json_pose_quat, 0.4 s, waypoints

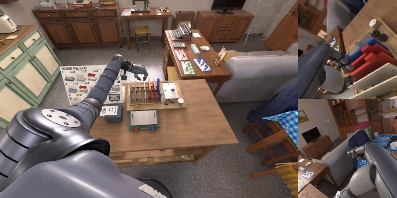R 407 -452 566, 61 63 -48, 78 -59 22, 96, tips 15 -12 123, 21 106 124, 4 106 125, -13 107 122, -28 104 102. L 615 450 214, 27 7 -96, -66 73 -14, 9, tips 15 -36 123, 23 -60 125, 6 -60 124, -10 -40 64, -21 -39 58. Base. Head 35 51. Camera 113 43 783, 52 36 -77, 57 -82 0
{"right": {"position": [0.407, -0.452, 0.566], "rotation": [0.138, -0.744, -0.431, -0.491], "gripper": 0.096, "thumb": [0.015, -0.012, 0.123], "index": [0.021, 0.106, 0.124], "middle": [0.004, 0.106, 0.125], "ring": [-0.013, 0.107, 0.122], "little": [-0.028, 0.104, 0.102]}, "left": {"position": [0.615, 0.450, 0.214], "rotation": [0.140, -0.364, 0.921, -0.018], "gripper": 0.009, "thumb": [0.015, -0.036, 0.123], "index": [0.023, -0.060, 0.125], "middle": [0.006, -0.060, 0.124], "ring": [-0.010, -0.040, 0.064], "little": [-0.021, -0.039, 0.058]}, "base": [0.000, 0.000, 0.000], "head": [0.605, 0.887]}

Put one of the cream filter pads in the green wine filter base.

{"right": {"position": [0.407, -0.452, 0.565]}, "left": {"position": [0.621, 0.481, 0.148], "rotation": [0.177, -0.326, 0.926, 0.065], "gripper": 0.014, "thumb": [0.015, -0.032, 0.124], "index": [0.024, -0.061, 0.126], "middle": [0.006, -0.062, 0.125], "ring": [-0.010, -0.040, 0.066], "little": [-0.021, -0.039, 0.060]}, "base": [0.000, 0.000, -0.001]}
